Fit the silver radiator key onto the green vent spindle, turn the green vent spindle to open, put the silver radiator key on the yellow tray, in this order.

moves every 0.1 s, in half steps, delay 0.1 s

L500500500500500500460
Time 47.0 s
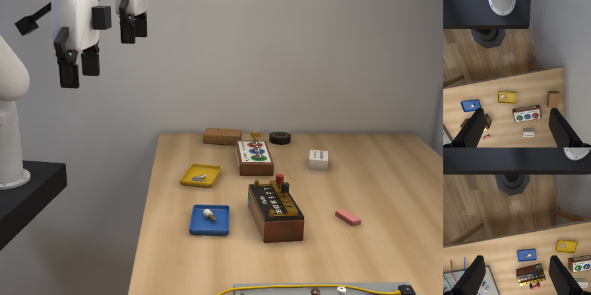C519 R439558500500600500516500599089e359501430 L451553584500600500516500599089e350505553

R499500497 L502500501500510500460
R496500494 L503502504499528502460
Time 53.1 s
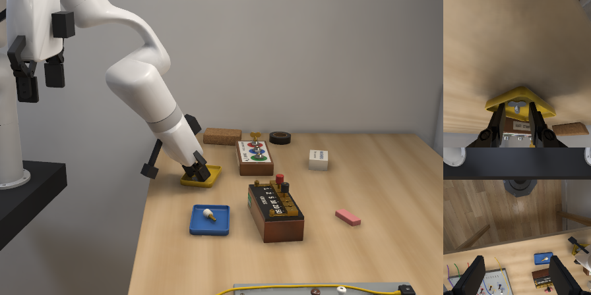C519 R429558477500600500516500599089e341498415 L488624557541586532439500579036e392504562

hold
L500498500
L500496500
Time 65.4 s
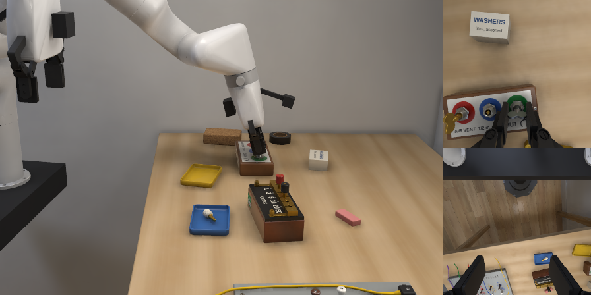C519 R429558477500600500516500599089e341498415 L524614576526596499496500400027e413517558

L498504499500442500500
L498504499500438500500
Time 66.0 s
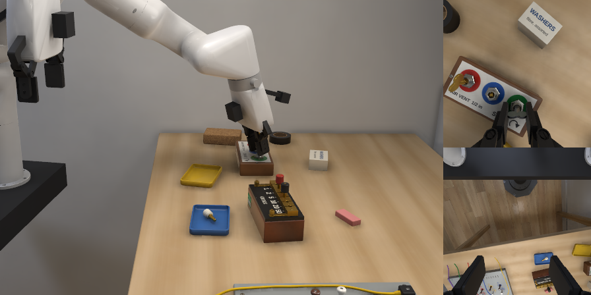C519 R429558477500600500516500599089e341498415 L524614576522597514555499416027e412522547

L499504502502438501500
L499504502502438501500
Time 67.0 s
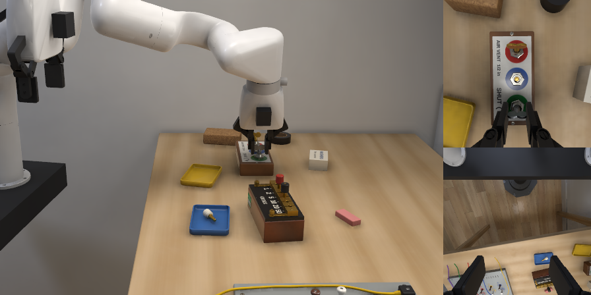C519 R429558477500600500516500599089e341498415 L524614575499597526600499508027e421538539

L496504503501446503500
L496504503500452500500
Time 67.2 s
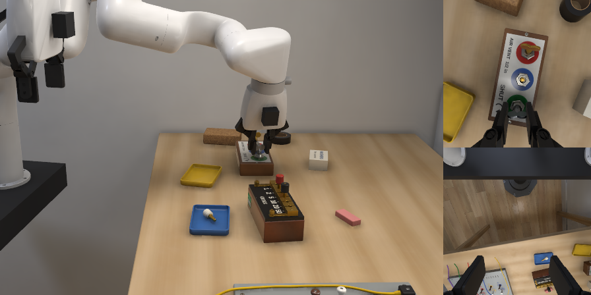C519 R429558477500600500516500599089e341498415 L524614575493597525596500527027e423541540

L496504503499460502500
L496504503499466502500
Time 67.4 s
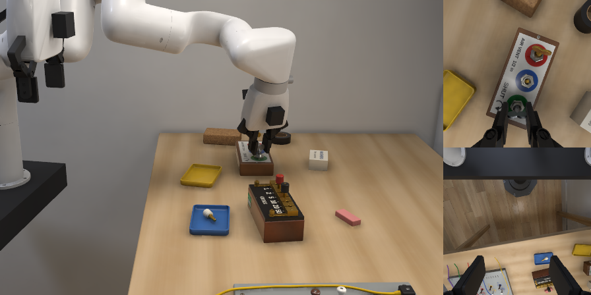C519 R429558477500600500516500599089e341498415 L524614576490597523591499542027e426543542

L497504501499472502500
L497504501500478500500
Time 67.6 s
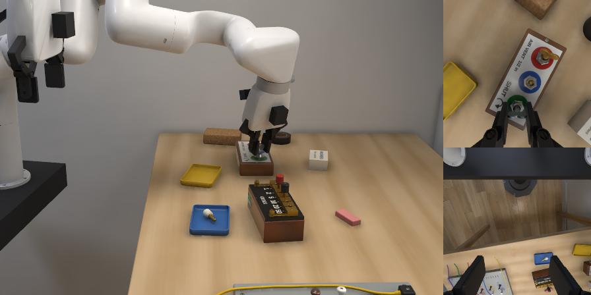C519 R429558477500600500516500599089e341498415 L524614576487597522586500551027e427544544

L497504501500484500500
hold
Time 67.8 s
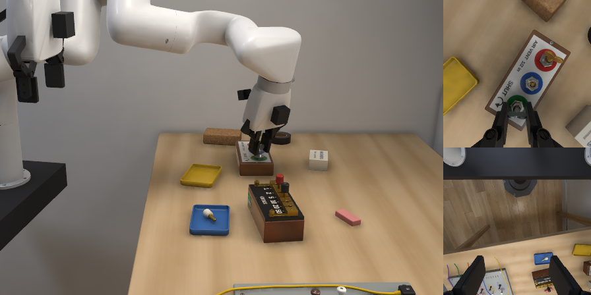C519 R429558477500600500516500599089e341498415 L524614576486597521582499557027e428545545

L497504501499496502500
hold
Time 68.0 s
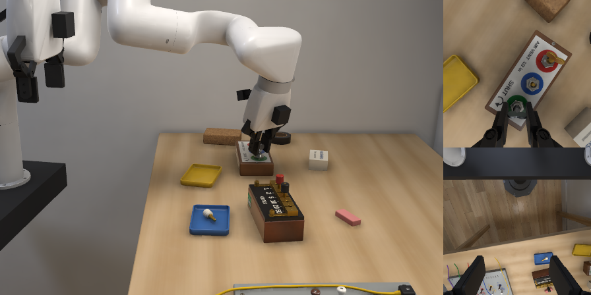C519 R429558477500600500516500599089e341498415 L524614576486597521581499558027e428545545

hold
L499500502500506500500
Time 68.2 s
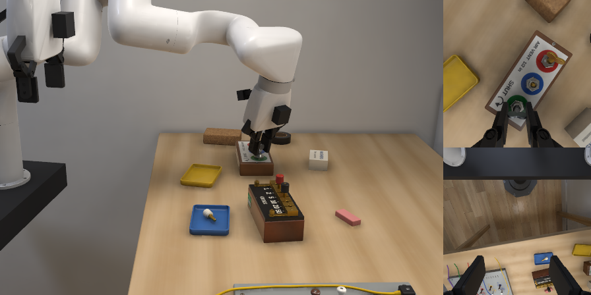C519 R429558477500600500516500599089e341498415 L524614576485597521581500558026e429545546

L502498501500512500500
L502494501500510500500
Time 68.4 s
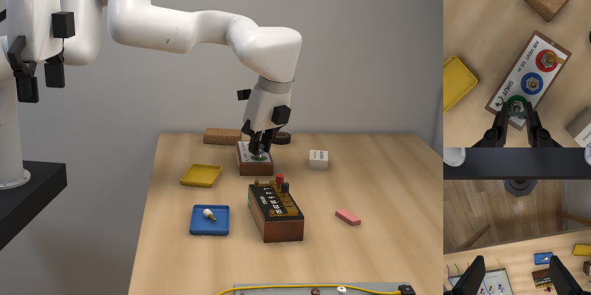C519 R429558477500600500516500599089e341498415 L524614576486597521583500556026e429545545

L504490502
L504484502500502500500
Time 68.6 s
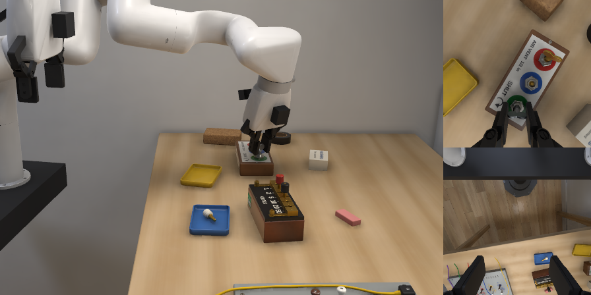C519 R429558477500600500516500599089e341498415 L524614576486597522584500554026e428544545

L504480502
L504468502
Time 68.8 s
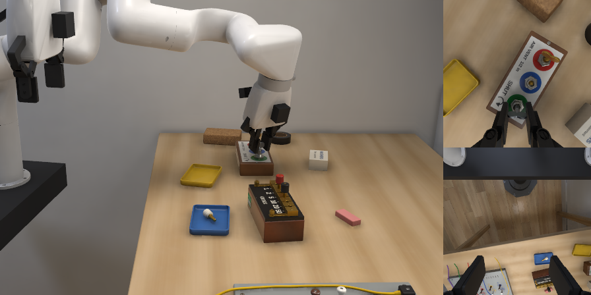C519 R429558477500600500516500599089e341498415 L524613576486597521585501553026e428544546

L498456499
L477440492e477472487
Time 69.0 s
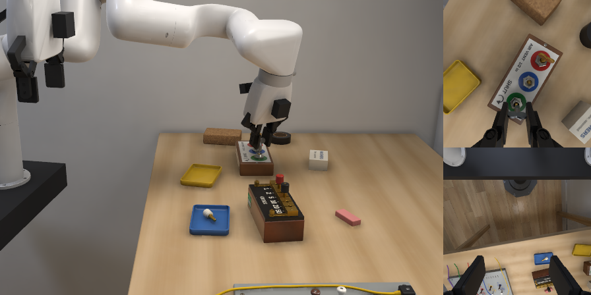C519 R429558477500600500516500599089e341498415 L525609576486597522585500553026e428543546

L454434480
L427454468
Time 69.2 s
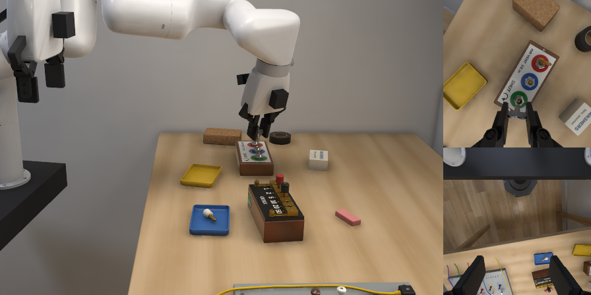C519 R429558477500600500516500599089e341498415 L522603575487597522585500553026e427541545

L405488462
L395520459
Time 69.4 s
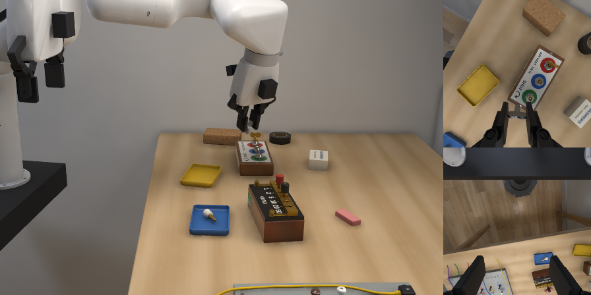C519 R429558477500600500516500599089e341498415 L514599572487597521585500553026e420535541

L400532459e408470446
L412550465
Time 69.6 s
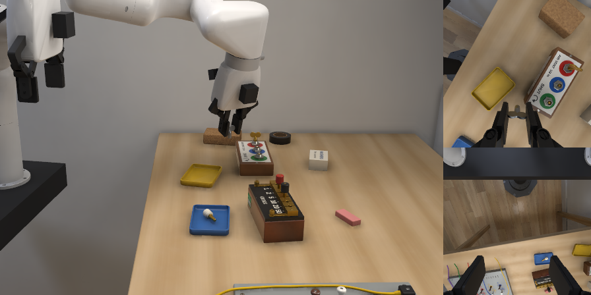C519 R429558477500600500516500599089e341498416 L504601567487597521585500553026e410530535

L428564470
L456560481
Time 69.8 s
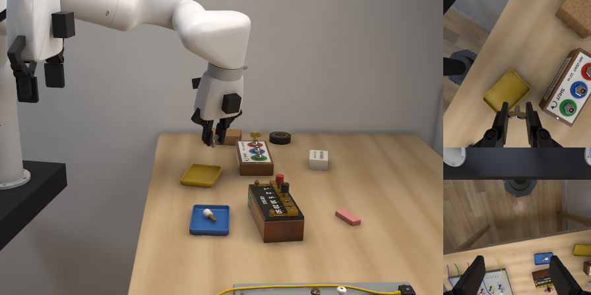C519 R429558477500600500516500599089e341498416 L495607564487597521585500553026e402528530

L477548492
L495526497
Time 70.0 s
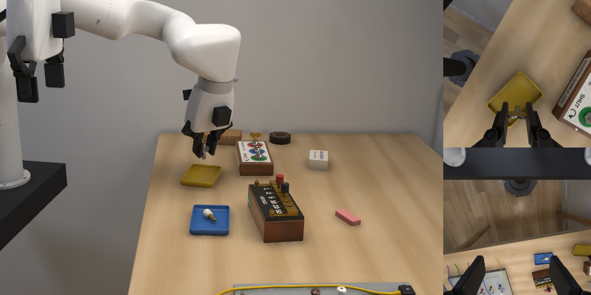C519 R429558477500600500516500599089e341498415 L491612562486597522585500553026e398528528

hold
hold
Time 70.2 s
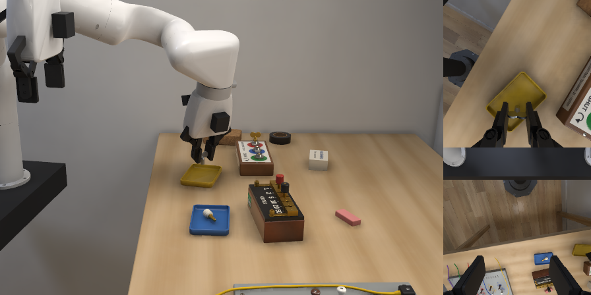C519 R429558477500600500516500599089e341498415 L491615562486597522585500553026e398529527

hold
L500512500
L500526500
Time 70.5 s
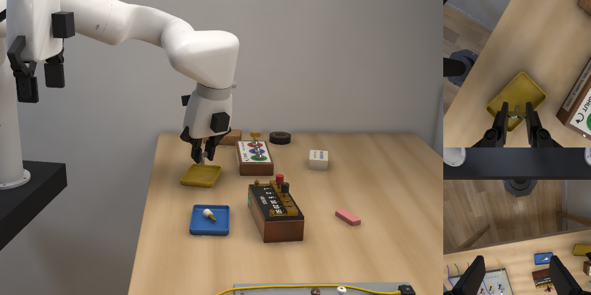C519 R429558477500600500516500599089e341498415 L491615562486597522585500553026e398529527

L500536500
L500530500
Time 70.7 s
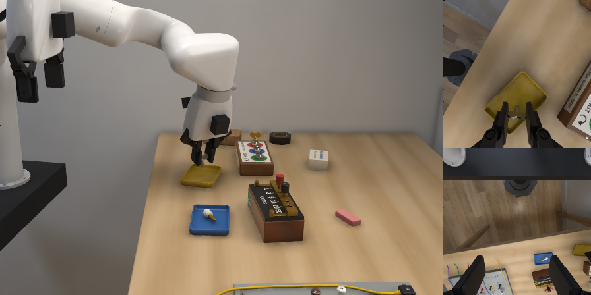C519 R429558477500600500516500599089e341498415 L491617562486597522585500553026e399529527

L500524500
L500516500
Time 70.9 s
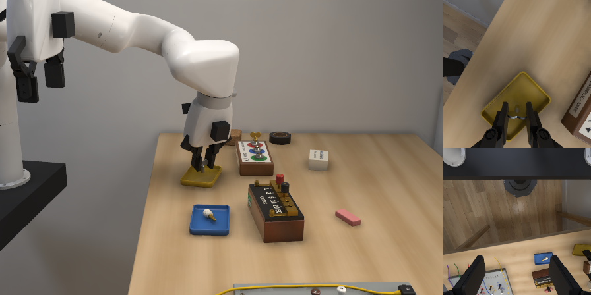C519 R429558477500600500516500599089e341498415 L491620562486597522585500553026e400531526

L500508500
hold
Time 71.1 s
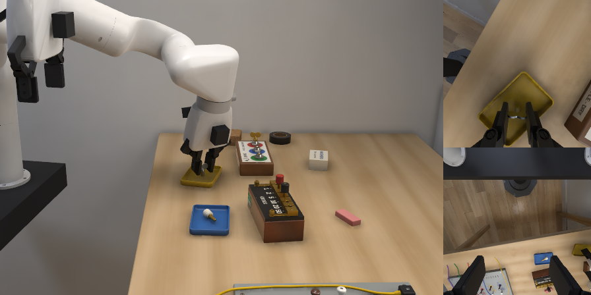C519 R429558477500600500516500599089e341498415 L491622562486597522585500553026e400531526

hold
L500502500500500500520
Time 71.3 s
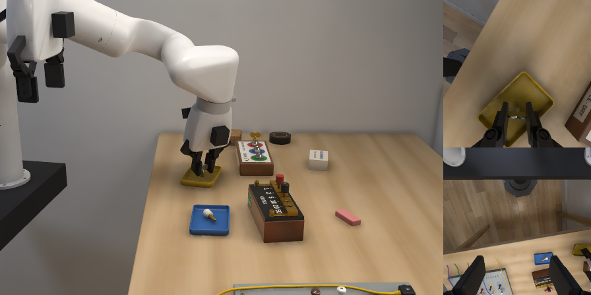C519 R429558477500600500516500599089e341498415 L491622562486597522585500553027e400531526

hold
L500500500
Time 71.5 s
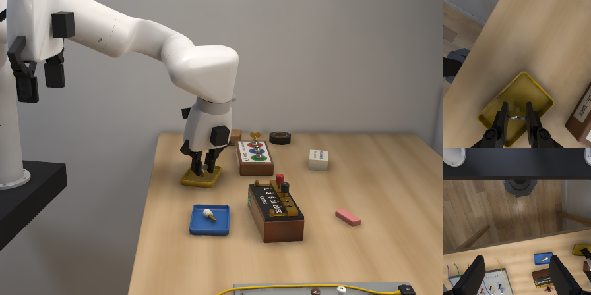C519 R429558477500600500516500599089e341498415 L491623562486597522585500553031e400531526

hold
L500496500
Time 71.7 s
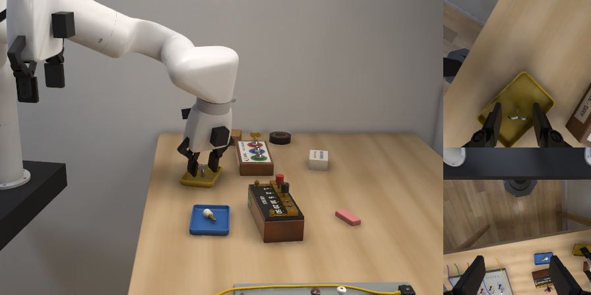C519 R429558477500600500516500599089e341498415 L491623562486597522585500553047e400531526

L500484500
L500466500
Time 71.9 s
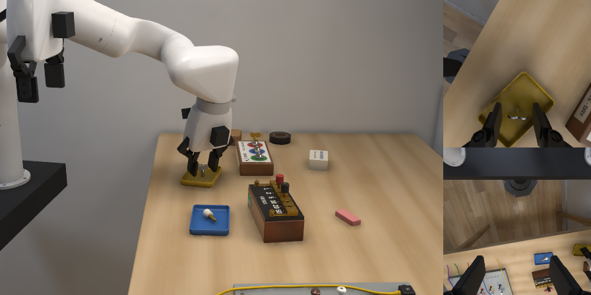C519 R429558477500600500516500599089e341498415 L491622562486597522585500553047e400531526

L496442500
L488424501
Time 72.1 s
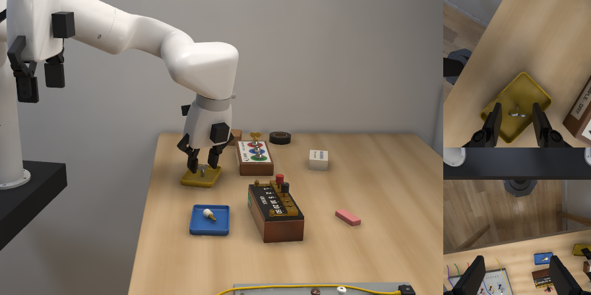C519 R429558477500600500516500599089e341498415 L491619562486597522585500553047e399530526

L483410503e469470510
L476408504
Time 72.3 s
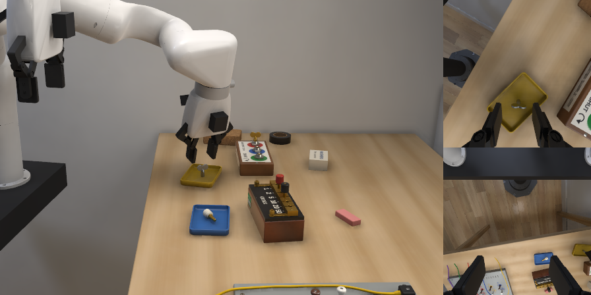C519 R429558477500600500516500599089e341498415 L490612562487597522585500553047e396527528

L470408503
L466414506
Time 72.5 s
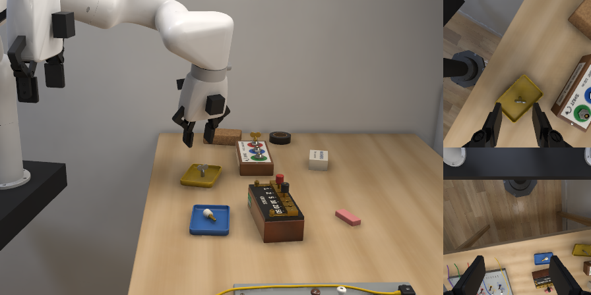C519 R429558477500600500516500599089e341498415 L488603563487597522585500553047e393524528

L469432505
L474454503
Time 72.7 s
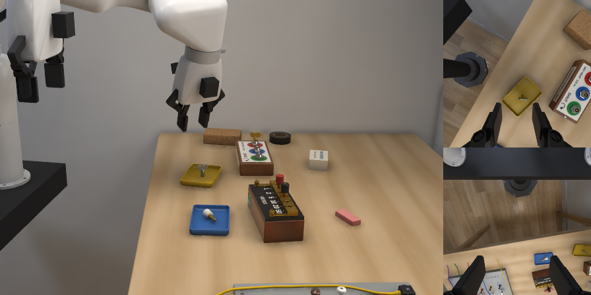C519 R429558477500600500516500599089e341498415 L484594563487597522585499553047e388520530

L486476502
hold
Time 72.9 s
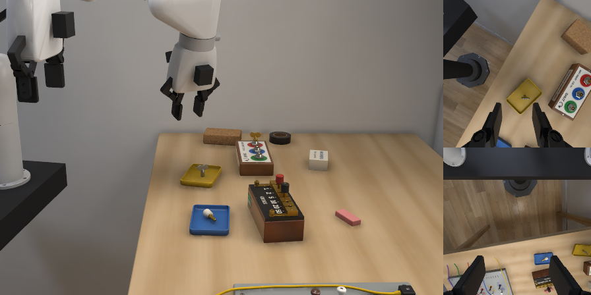C519 R429558477500600500516500599089e341498415 L482589564487597522585500553047e385518531

hold
hold
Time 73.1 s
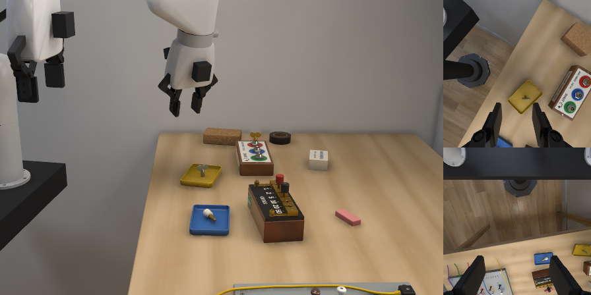C519 R429558477500600500516500599089e341498415 L481588564487597522585500553047e385518531

hold
hold
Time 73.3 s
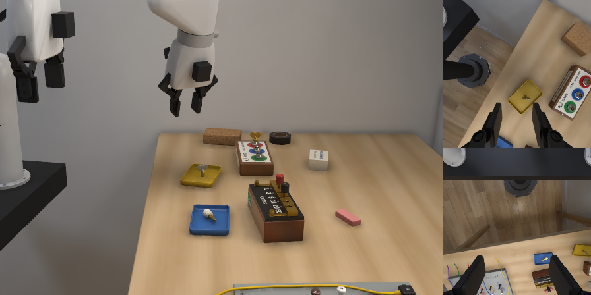C519 R429558477500600500516500599089e341498415 L481588564487597522585500553047e385518531

hold
hold
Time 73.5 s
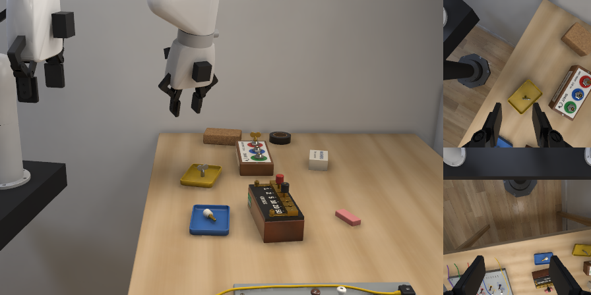C519 R429558477500600500516500599089e341498415 L481588564486597522585500553047e385518531

hold
hold
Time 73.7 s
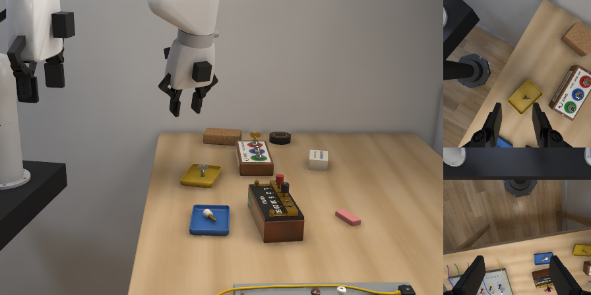C519 R429558477500600500516500599089e341498415 L481588564486597522585500553047e385518531

hold
hold
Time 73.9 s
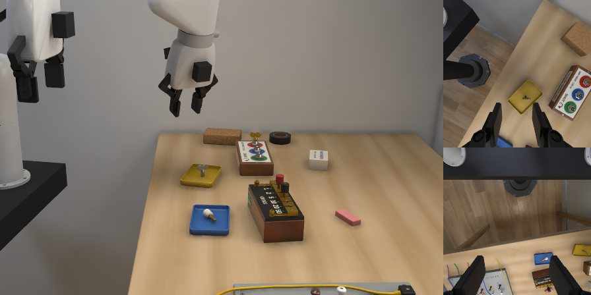C519 R429558477500600500516500599089e341498415 L481588564486597522585500553047e385518531

done
